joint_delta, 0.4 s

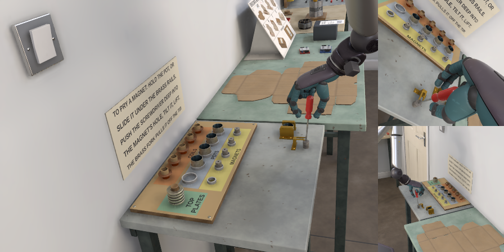R joints 3 52 -34 130 -46 -56 25, 424 -146 98, 11 -5 -99, 99 9 10, 30, tips 15 24 125, 23 69 125, 6 70 125, -10 41 66, -21 39 60. Torso joints 787. Base. Camera 242 772 554, 46 -77 -44, -88 -44 -15

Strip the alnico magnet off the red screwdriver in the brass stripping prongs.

R503504501504507488491491t500506500i500496500m500496500l499500500 B500500500
